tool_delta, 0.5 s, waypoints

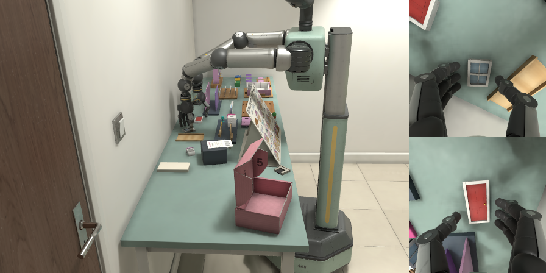R -74 783 2138, 0 100 0, -100 0 9, 65, tips 0 -42 145, 23 41 147, 0 41 147, -23 41 147. L -133 783 1968, 1 100 -1, 43 -1 -90, 66, tips 0 43 145, 23 -41 147, 0 -41 147, -23 -41 147. Base. Camera 814, -2 40 92, 100 5 0

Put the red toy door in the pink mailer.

R501499518500500501501t500499500i500500500m500500500r500500500 L500501517501500500501t500500500i500500500m500500500 B500500500
